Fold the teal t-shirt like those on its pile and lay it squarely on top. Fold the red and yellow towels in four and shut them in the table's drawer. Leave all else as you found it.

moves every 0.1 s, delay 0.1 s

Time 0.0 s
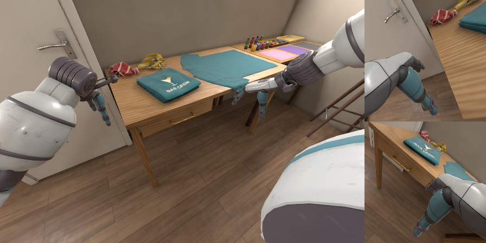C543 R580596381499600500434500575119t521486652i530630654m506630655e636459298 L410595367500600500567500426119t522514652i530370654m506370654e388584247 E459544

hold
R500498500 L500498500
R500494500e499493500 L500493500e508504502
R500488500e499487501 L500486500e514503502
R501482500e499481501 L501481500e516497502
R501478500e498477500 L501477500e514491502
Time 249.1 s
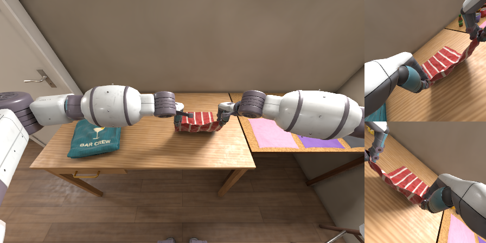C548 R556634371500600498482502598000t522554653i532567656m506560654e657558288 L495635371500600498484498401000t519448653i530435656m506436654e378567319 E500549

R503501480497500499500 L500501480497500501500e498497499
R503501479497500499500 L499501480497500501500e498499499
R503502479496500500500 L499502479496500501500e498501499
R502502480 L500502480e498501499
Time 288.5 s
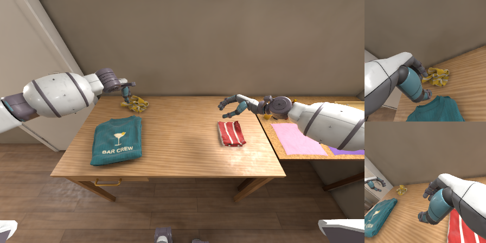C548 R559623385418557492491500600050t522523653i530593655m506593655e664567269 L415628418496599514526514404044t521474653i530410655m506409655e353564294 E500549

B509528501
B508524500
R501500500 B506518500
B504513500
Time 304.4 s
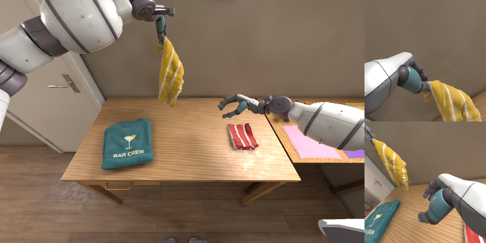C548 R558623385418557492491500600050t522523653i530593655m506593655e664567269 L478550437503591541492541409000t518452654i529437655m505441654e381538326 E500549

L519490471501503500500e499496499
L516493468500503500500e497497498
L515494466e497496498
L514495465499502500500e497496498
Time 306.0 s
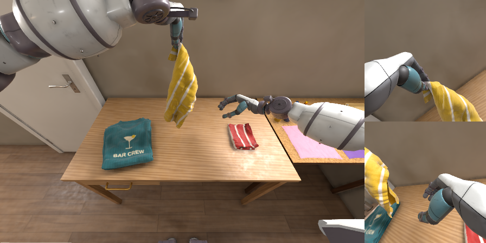C548 R559623385418557493491500600050t522523653i530593655m506593655e664567269 L496543397507591542485542411000t518452654i529437655m505441654e378534324 E500549

hold
hold
hold
hold
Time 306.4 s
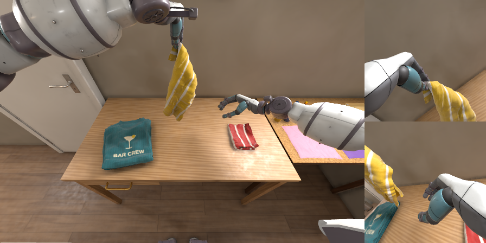C548 R559623385418557493491500600050t522523653i530593655m506593655e664567269 L496543397507591541485542411000t518452654i529437655m505441654e379534324 E500549

hold
hold
hold
hold
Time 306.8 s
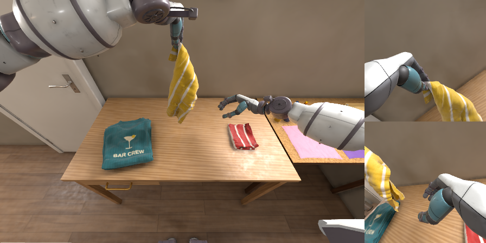C548 R559623385418557493491500600050t522523653i530593655m506593655e664567269 L496543397507591541485542411000t518452654i529437655m505441654e379534324 E500549

hold
hold
hold
hold
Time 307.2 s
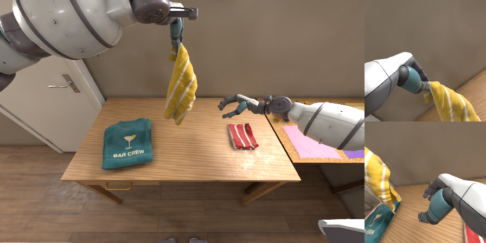C548 R559623385418557493491500600050t522523653i530593655m506593655e664567269 L496543397507591541485542411000t518452654i529437655m505441654e379534324 E500549

hold
hold
hold
hold
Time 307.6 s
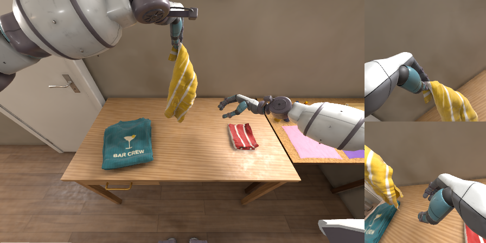C548 R559623385418557493491500600050t522523653i530593655m506593655e664567269 L496543397507591541485542411000t518452654i529437655m505441654e379534324 E500549

hold
hold
hold
hold
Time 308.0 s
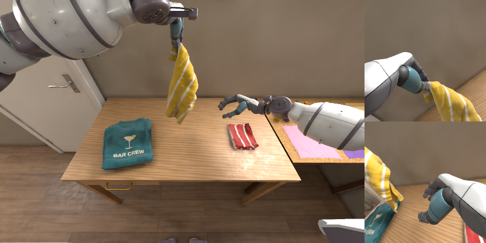C548 R559623385418557493491500600050t522523653i530593655m506593655e664567269 L496543397507591541485542411000t518452654i529437655m505441654e379534324 E500549

hold
hold
hold
hold
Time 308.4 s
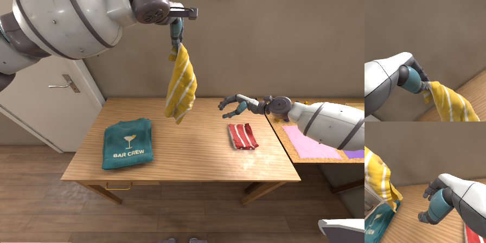C548 R559623385418557493491500600050t522523653i530593655m506593655e664567269 L496543397507591541485542411000t518452654i529437655m505441654e379534324 E500549

hold
hold
hold
hold
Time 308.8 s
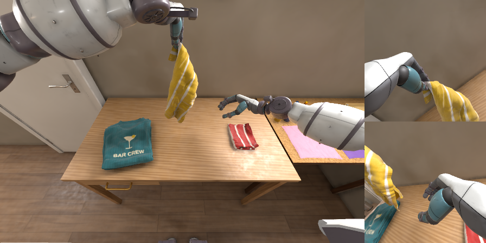C548 R559623385418557493491500600050t522523653i530593655m506593655e664567269 L496543397507591541485542411000t518452654i529437655m505441654e379534324 E500549

hold
hold
hold
hold
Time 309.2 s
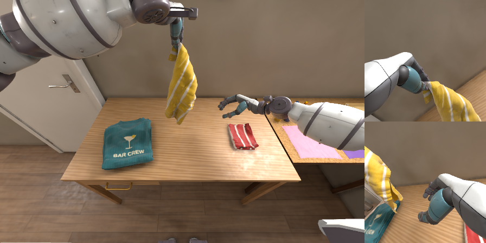C548 R559623385418557493491500600050t522523653i530593655m506593655e664567269 L496543397507591541485542411000t518452654i529437655m505441654e379534324 E500549

hold
hold
hold
hold
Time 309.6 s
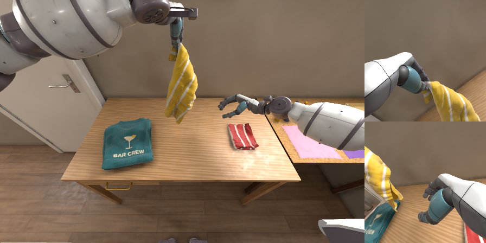C548 R559623385418557493491500600050t522523653i530593655m506593655e664567269 L496543397507591541485542411000t518452654i529437655m505441654e379534324 E500549

hold
hold
hold
hold
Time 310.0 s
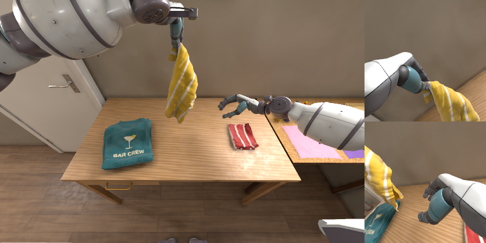C548 R559623385418557493491500600050t522523653i530593655m506593655e664567269 L496543397507591541485542411000t518452654i529437655m505441654e379534324 E500549

hold
hold
hold
hold
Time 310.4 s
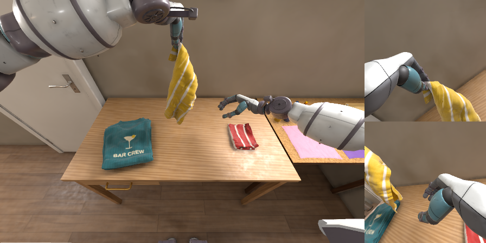C548 R559623385418557493491500600050t522523653i530593655m506593655e664567269 L496543397507591541485542411000t518452654i529437655m505441654e379534324 E500549

hold
hold
hold
hold
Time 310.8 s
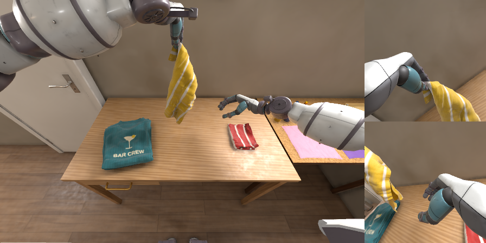C548 R559623385418557493491500600050t522523653i530593655m506593655e664567269 L496543397507591541485542411000t518452654i529437655m505441654e379534324 E500549

hold
hold
hold
hold
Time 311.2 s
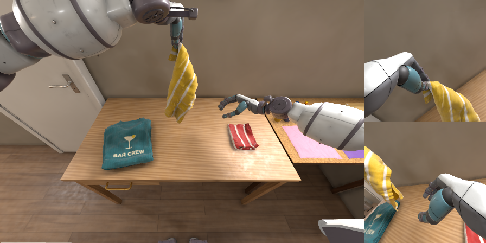C548 R559623385418557493491500600050t522523653i530593655m506593655e664567269 L496543397507591541485542411000t518452654i529437655m505441654e379534324 E500549

hold
hold
hold
hold
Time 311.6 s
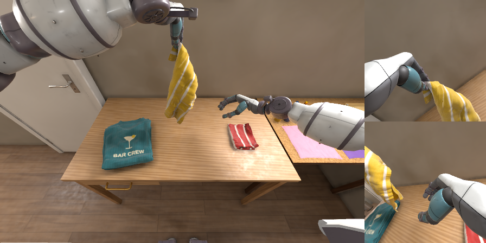C548 R559623385418557493491500600050t522523653i530593655m506593655e664567269 L496543397507591541485542411000t518452654i529437655m505441654e379534324 E500549

hold
hold
hold
R494503495500502502500
R487507490500504504500
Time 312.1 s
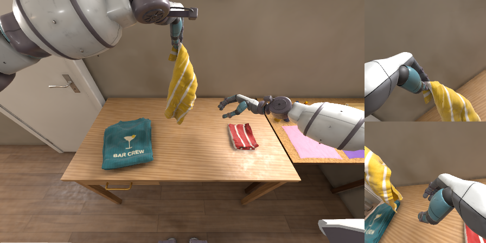C548 R559623385418557493491500600050t522523653i530593655m506593655e664567269 L496543397507591541485542411000t518452654i529437655m505441654e379534324 E500549

R480511485500506506500
R477511485500508507500
R473512485500509508500
R470513486501509509500
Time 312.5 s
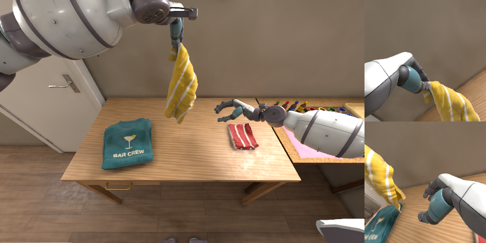C548 R551627380414551499499500600050t522523653i530593655m506593655e664568268 L496543397507591541485542411000t518452654i529437655m505441654e378534324 E500549

R467514487501509510500e493497520
R466514490500509510500
R465515492500509508500
R464513495501508507500
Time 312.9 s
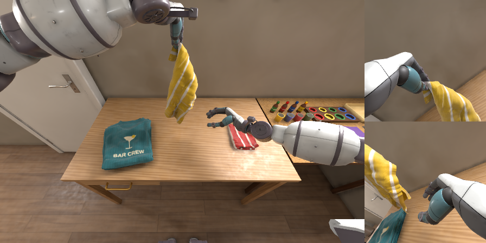C548 R538631375409539511512500599050t522523653i530593655m506593655e662567275 L496543397507591541485542410000t518452654i529437655m505441654e379534324 E500549

R464512499501508506500
R465512502501507505500
R467511504501506505500
R470509506501506504500
